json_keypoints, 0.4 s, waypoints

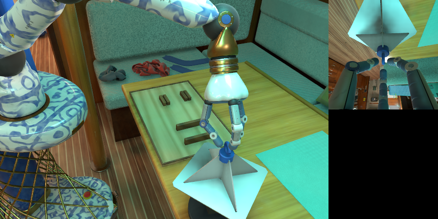R 699 0 281, 28 -41 -87, 96 9 27, 24, tips 0 -20 146, 17 9 146, -17 10 146. Camera 728 -428 684, -31 73 -61, 92 39 0
{"arm": {"points": [665.2, 49.6, 384.4, 678.4, -1.9, 274.6, 720.3, 2.0, 286.6], "thumb": [0.0, -20.3, 146.2], "index": [16.7, 9.5, 146.2], "middle": [-17.3, 10.2, 145.7]}}

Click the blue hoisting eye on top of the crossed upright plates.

{"arm": {"points": [647.3, 74.4, 439.8, 643.7, 21.8, 325.1, 718.8, 29.2, 346.1], "thumb": [0.0, -39.7, 146.4], "index": [33.9, 19.8, 146.4], "middle": [-34.1, 19.2, 146.1]}}
